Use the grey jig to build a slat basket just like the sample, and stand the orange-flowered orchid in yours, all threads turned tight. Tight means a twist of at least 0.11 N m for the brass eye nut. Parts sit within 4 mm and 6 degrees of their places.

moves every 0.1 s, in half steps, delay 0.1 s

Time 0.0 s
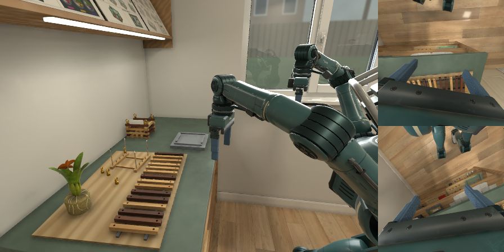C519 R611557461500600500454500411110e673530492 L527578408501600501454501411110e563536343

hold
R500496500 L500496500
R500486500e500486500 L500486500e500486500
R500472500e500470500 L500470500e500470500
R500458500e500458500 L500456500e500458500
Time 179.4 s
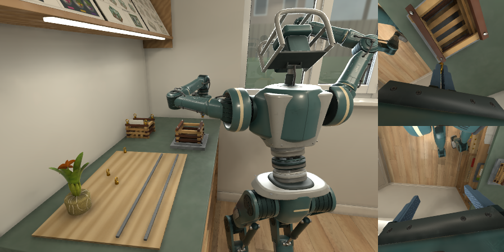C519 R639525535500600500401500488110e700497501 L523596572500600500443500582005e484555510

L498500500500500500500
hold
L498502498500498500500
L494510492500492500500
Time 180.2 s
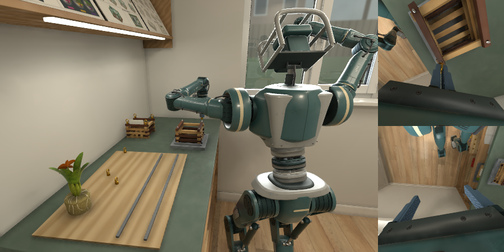C519 R639525535500600500401500488110e700498501 L520599570500600500433500575005e482557507

L500512500500496500500
L500510500
L500510500
L500510500
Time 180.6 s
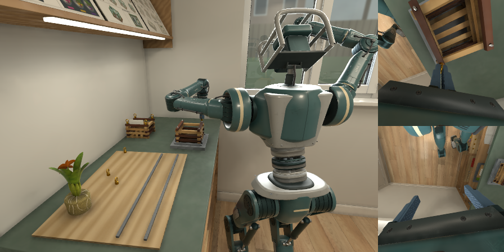C519 R639525535500600500401500488110e700497501 L520601570500600500432500573005e482558507

L500514500498514500500
L500514500498556500500
L498510500498596500500
L498500500500612500500
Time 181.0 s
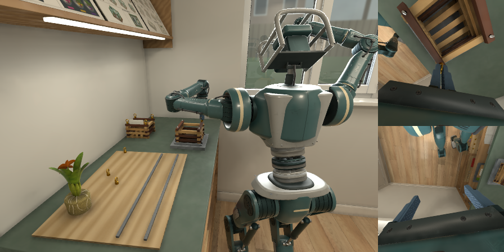C519 R639525535500600500401500488110e700498501 L521602570500600500463500593005e482559507

L498500500500616500500
L498500500500616500500
L498500500498616500500
L498500500498616500500e498492498
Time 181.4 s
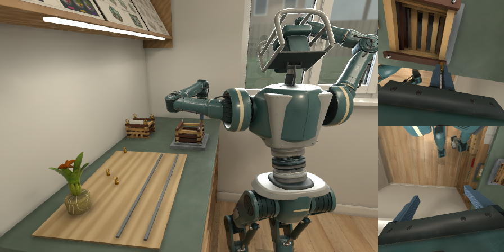C519 R639525535500600500401500488110e700498501 L520602570500600500544500590005e482559507

L498500500500616500500
L498500500500616500500
L498500502500616500500
L498500502500616500500
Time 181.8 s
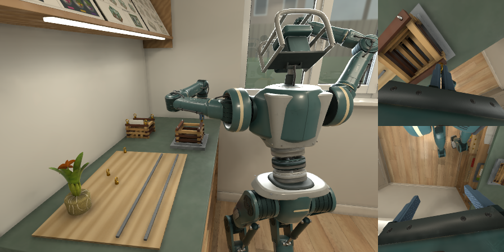C519 R639525535500600500401500488110e700498501 L520603570500600500596500528005e482558507

L498500502498616502500
L498500500498616502500
L498500500500616500500
L500500500500616500500
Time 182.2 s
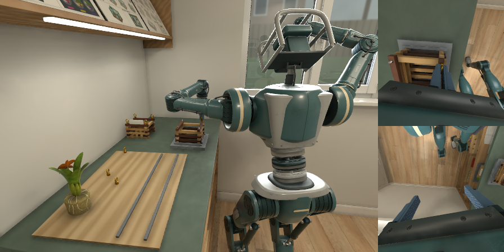C519 R639525535500600500401500488110e700498501 L520603570500600500585500447005e482558507

L500500502498616500500
L500500502498616500500e500494500
L500500500500616502500
L500500500500616502500
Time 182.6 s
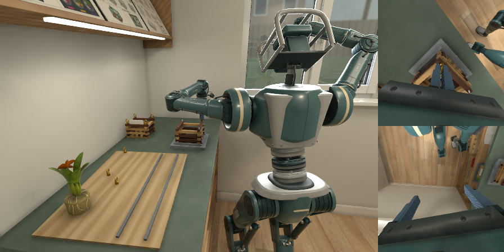C519 R639525535500600500401500488110e700497501 L520603571500600500518500402005e482557507

L500500500500616502500
L500500500498616502500
L502500500498616502500
L502500500498616502500
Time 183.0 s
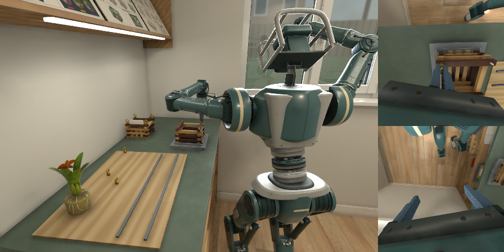C519 R639525535500600500401500488110e700498501 L520603571500600500439500421005e482558507

L502500500498616500500
L500500498498616500500
L500500498498616500500
L500500498498616500500e498494498
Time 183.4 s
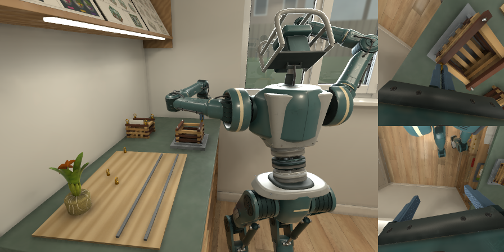C519 R639525535500600500401500488110e700498501 L520603571500600500400500493005e482558507

L500500500498602500500
L500500500498560500500
hold
L498500500498504502500
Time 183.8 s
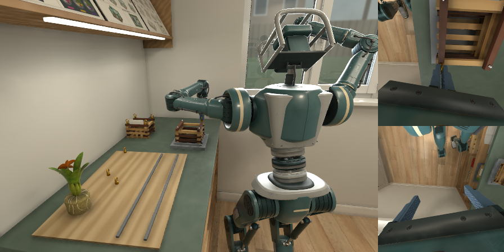C519 R639525535500600500401500488110e700498501 L521603571500600500408500539005e482557507

hold
hold
L500500500500452500522
L500500500502406500500
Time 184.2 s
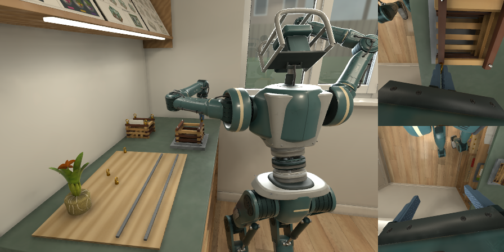C519 R639525535500600500401500488110e700498501 L520603571500600500404500529008e482557507

L500500498502386500500
L500500500500386500500
L500500500500384500500
L500500500500384500500e498494498
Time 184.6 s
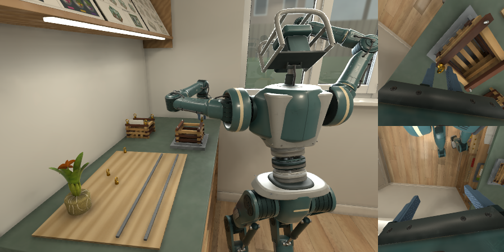C519 R639525535500600500401500488110e700498501 L520603571500600500414500449027e482558507

L500500500500384500500
L500498500502384500500
L500500500502384500500
L500502500502384498500
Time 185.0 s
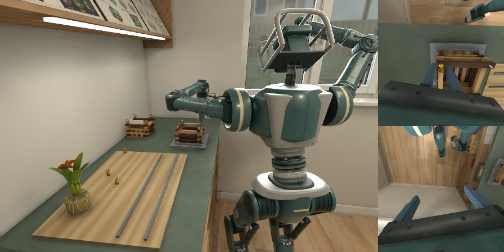C519 R639525535500600500401500488110e700498501 L520603571500600500481500402027e482557507

L500500500500384498500
L500500500500384500500
L500500500500384500500
L500500500500384500500
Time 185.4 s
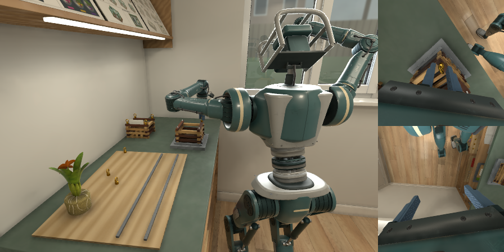C519 R639525535500600500401500488110e700498501 L520603571500600500560500420027e482558507

L500500500500384500500e498494498
L500500500502384500500
L500500500502384500500
L500500500500384500500
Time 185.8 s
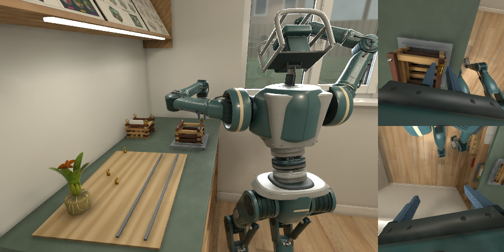C519 R639525535500600500401500488110e700498501 L520603571500600500600500491027e482558507

L500500500500384500500
L500500500500384500500
L500500500500384500500
L500500500500384500500
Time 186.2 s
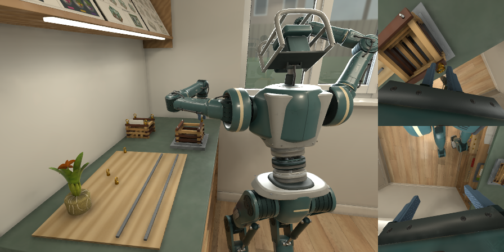C519 R639525535500600500401500488110e700498501 L520603571500600500573500568027e482558507

L500500500502384500500
L500500500502384500500e498496498
L500500500500384500500
L500500500500384500500
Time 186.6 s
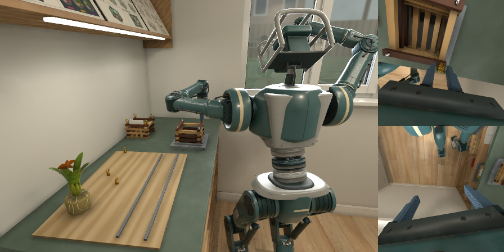C519 R639525535500600500401500488110e700498501 L520603571500600500498500600027e482558507

L500500500500384500500
L500500500500392500480
L500500500500432500500
L500500500500484500500
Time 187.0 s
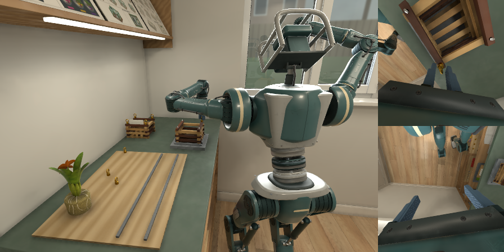C519 R639525535500600500401500488110e700498501 L520603571500600500434500575015e482559507

L500500500500544500500
L500500500500590500500
L500500500500612500500
L500500500500616500500
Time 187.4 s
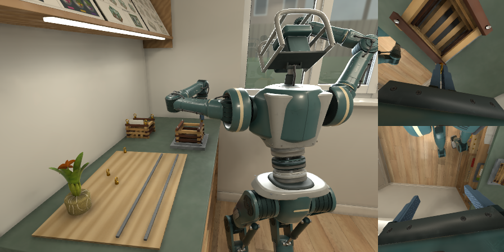C519 R639525535500600500401500488110e700498501 L520603571500600500480500598005e482559507

L500500500500616500500e498492498
L500500500498616500500
L500500500498616500500
L500500500500616500500
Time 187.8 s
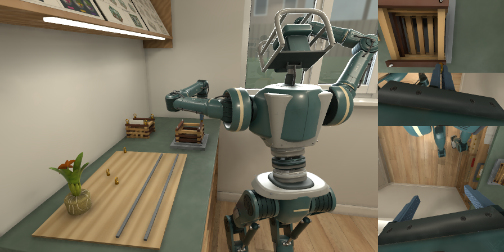C519 R639525535500600500401500488110e700497501 L520603570500600499559500581005e482558507

L500500500500616500500
L500500500500616500500
L500500500500616500500
L500500500500616500500
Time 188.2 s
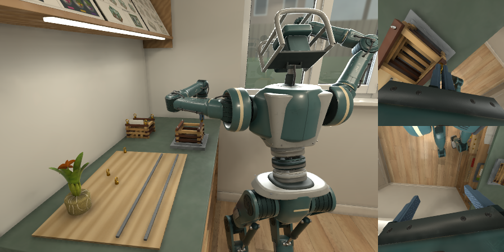C519 R639525535500600500401500488110e700497501 L520603570500600500599500510005e482558507

L500500500500614500500
L500500500500614500500
L500500500500616502500
L500500500500616502500e498492498
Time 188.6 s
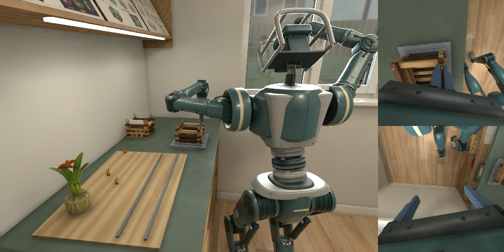C519 R639525535500600500401500488110e700497501 L520603570500600500575500434005e482558507

L500500500498616500500
L500500500498616500500
L500500500500616500500
L500500500500616500500
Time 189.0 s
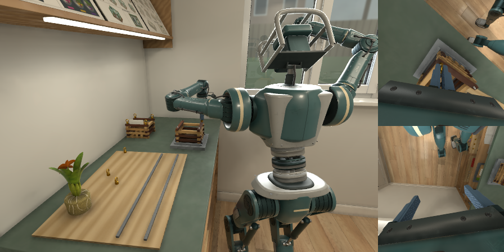C519 R639525535500600500401500488110e700497501 L520603570500600500501500400005e482558507

L500500500498616500500
L500500500498616500500
L500500500500616500500
L500500500500616500500
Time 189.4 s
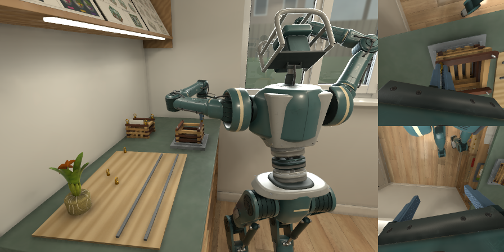C519 R639525535500600500401500488110e700497501 L520603571500600500426500432005e482558507

L500500500500616500500
L500500500500616500500
L500500500500616502500e500490502
L500500500498608502500
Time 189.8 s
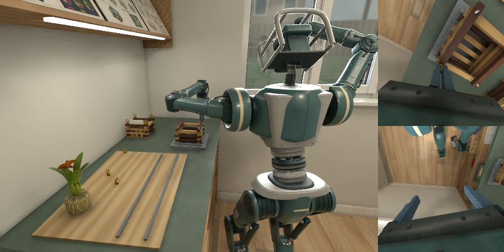C519 R639525535500600500401500488110e700497501 L520603571500600500400500509005e482557507

L500498500498570500500
L500498500500528500500
hold
hold
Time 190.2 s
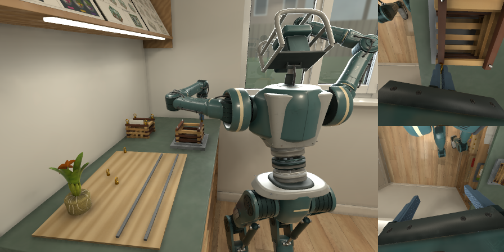C519 R639525535500600500401500488110e700498501 L520603571500600500408500540005e482557507

hold
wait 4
L500498500500454500522
L500498500500408500500
L502498500500386500500
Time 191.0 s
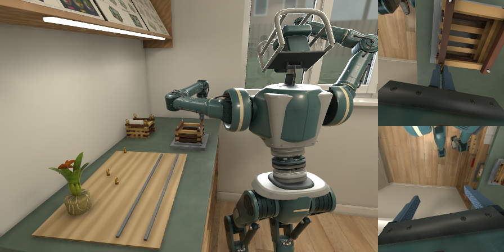C519 R639525535500600500401500488110e700498501 L520602571500600500400500509014e482557507

L500500500500384500500
L500500500502384500500
L500500500502384500500
L500500500500384500500
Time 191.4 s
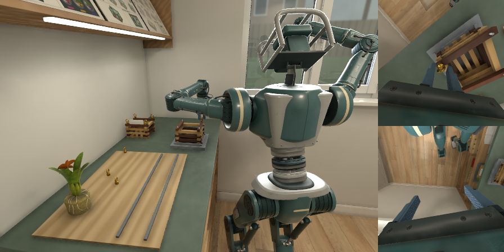C519 R639525535500600500401500488110e700498501 L520602571500600500427500432027e482558507

L500500500500384500500
L500500500502384500500e498496498
L500500500502384500500
L500500500500384500500
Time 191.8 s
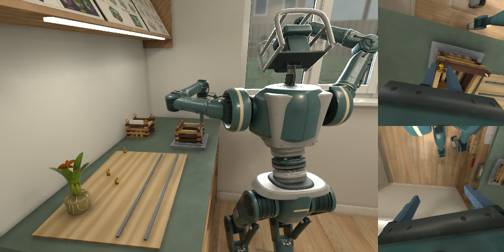C519 R639525535500600500401500488110e700498501 L520602571500600500501500400027e482557507

L500500500500384498500
L500500500502384500500
L500500500502384500500
L500500500500384500500e500498500
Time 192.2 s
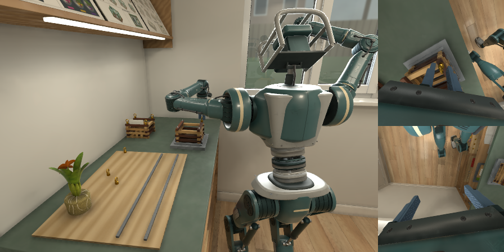C519 R639525535500600500401500488110e700498501 L520602571500600500575500434027e482558507

L500500500500384500500
L500500500500384500500
L500500500502384500500
L500500500502384500500
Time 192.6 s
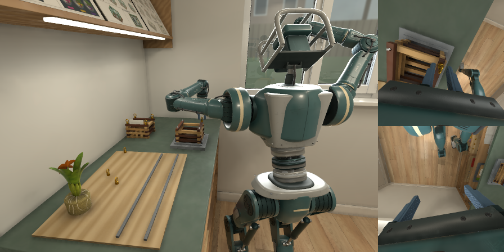C519 R639525535500600500401500488110e700497501 L520602571500600500599500512027e482558507

L500500500500384500500e498494498
L500500500500384500500
L500500500500384500500
L500500500502384500500
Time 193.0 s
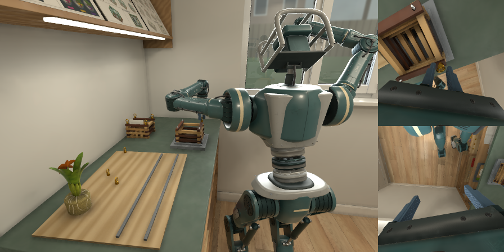C519 R639525535500600500401500488110e700498501 L520602571500600500558500582027e482558507

L500500500502384500500
L500500500500384500500
L500500500500384500500
L500500500500384500500
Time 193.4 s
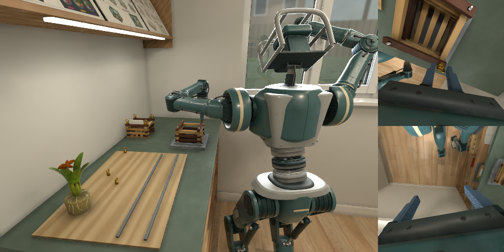C519 R639525535500600500401500488110e700497501 L520602571500600500478500597027e482558507

L500500500502392500479
L500500500500432500500
L500500500500482500500
L500500500500544500500
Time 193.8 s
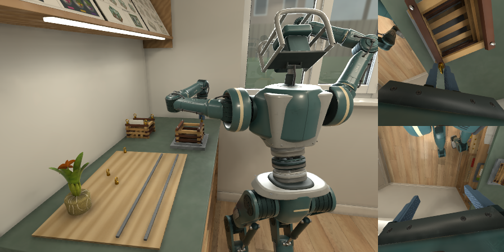C519 R639525535500600500401500488110e700497501 L520602571500600500434500575009e482559507

L500500500500590500500e498494498
L500500500500612500500
L500500500498614500500
L500500500498616500500
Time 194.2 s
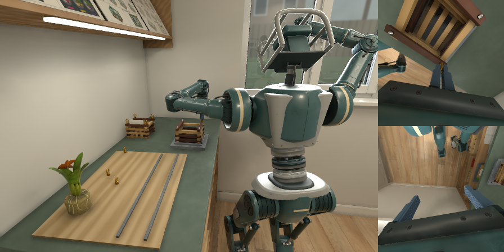C519 R639525535500600500401500488110e700498501 L520602571500600500500500600005e482558507

L500500500500616500500
L500500500500616500500
L500500500500616500500
L500500500500616500500
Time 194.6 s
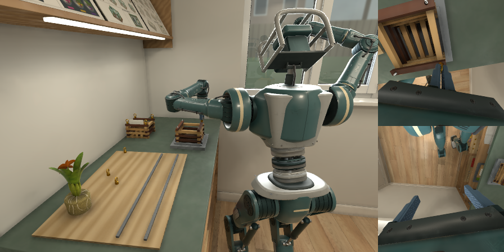C519 R639525535500600500401500488110e700498501 L520602570500600500574500567005e482558507

L500500500500616500500e500490502
L500500502498616500500
L500500502498616500500
L500500500500616500500
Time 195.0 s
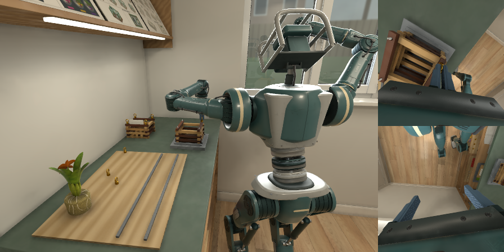C519 R639525535500600500401500488110e700498501 L520602571500600499599500490005e482557507

L500500500500616500500
L502500500500616500500
L502500500500616500500
L500500500500616500500
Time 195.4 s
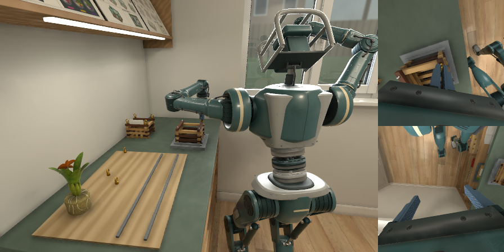C519 R639525535500600500401500488110e700498501 L520603571500600500559500419005e482558507

L500500500500616500500
L500500500500616500500
L500500500498616500500
L500500500498616502500
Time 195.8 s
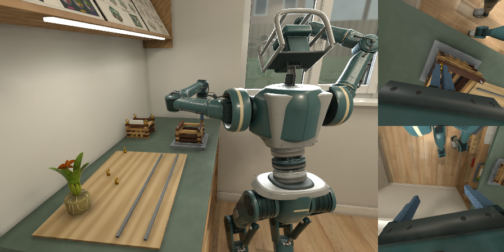C519 R639525535500600500401500488110e700498501 L520603571500600500480500402005e482558507

L500500500500616502500e500490502
L500500500500616500500
L500498500498616500500
L500498500498616500500
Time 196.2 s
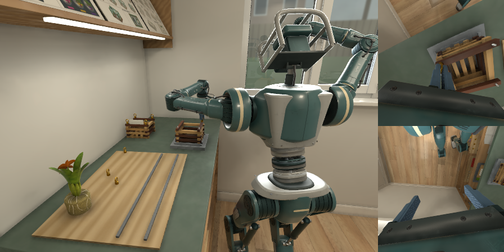C519 R639525535500600500401500488110e700498501 L520603571500600500414500450005e482557507

L500498500500616500500
L500498500500616500500
L500500500500608500500
L500500500500570500500
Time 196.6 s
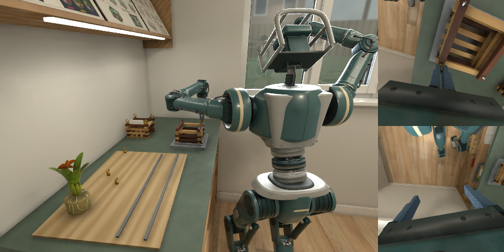C519 R639525535500600500401500488110e700498501 L521603571500600500404500528005e482557507

L500498500500528500500
hold
hold
L500498500500454500522
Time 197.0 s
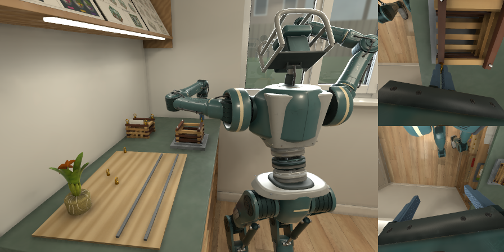C519 R639525535500600500401500488110e700498501 L521603571501600500408501540005e482557507

L500498500500406500500
L500500500500384500500
L500502500500384500500
L500502500500384500500e500492502
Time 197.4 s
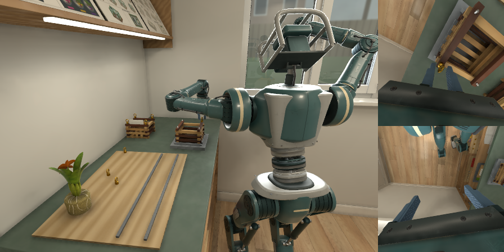C519 R639525535500600500401500488110e700498501 L520602571500600500405500468027e482558507

L500500498500384500500
L500498500500384500500
L500500500500384500500
L500502500502384500500
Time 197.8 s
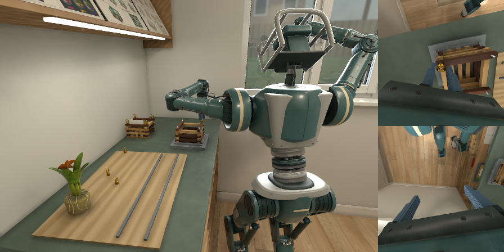C519 R639525535500600500401500488110e700498501 L520602571500600499460500408027e482557507

L500502500502384500500
L500500500500384500500
L500498500500384500500
L500500500502384500500
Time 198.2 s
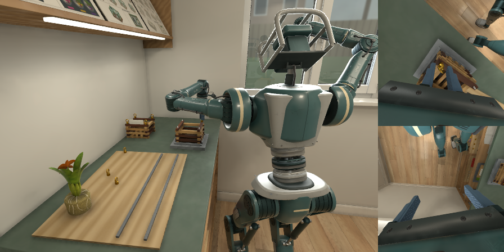C519 R639525535500600500401500488110e700498501 L520602571500600499542500409027e482558507

L500500500502384500500
L500500500500384500500
L500500500500384500500e498494498
L500500500500386500500
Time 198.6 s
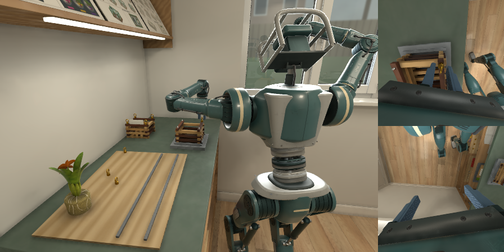C519 R639525535500600500401500488110e700498501 L521603571500600500595500470027e482558507

L500500500502384500500
L500500500502384500500
L500500500500384500500
L500500500500384500500
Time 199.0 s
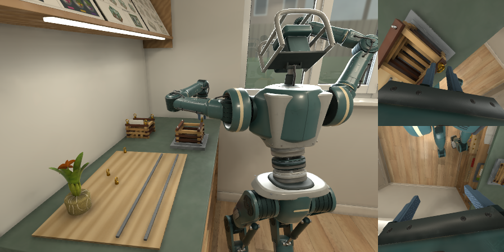C519 R639525535500600500401500488110e700498501 L520602571500600500586500551027e482558507

L500500500500384500500
L500500500502384500500
L500500500502384500500
L500500500500384500500e498494498
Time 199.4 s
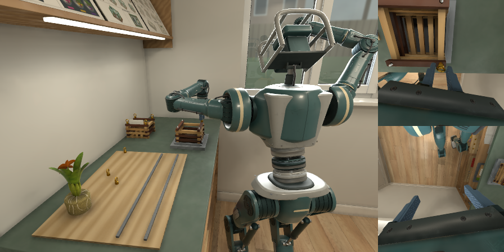C519 R639525535500600500401500488110e700498501 L520602571500600500520500598027e482559507

L500500500500384500500
L500500500500384500500
L500500500502392500479
L500500500502432500500
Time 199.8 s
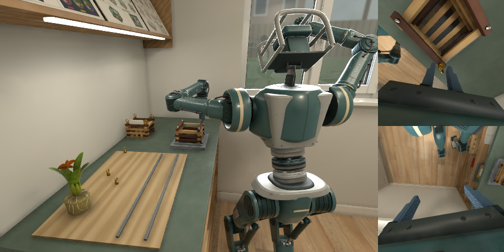C519 R639525535500600500401500488110e699498501 L520602571500600500442500581024e482558507

L500500500500482500500
L500500500498544500500
L500500500498590500500
L500500500500612500500
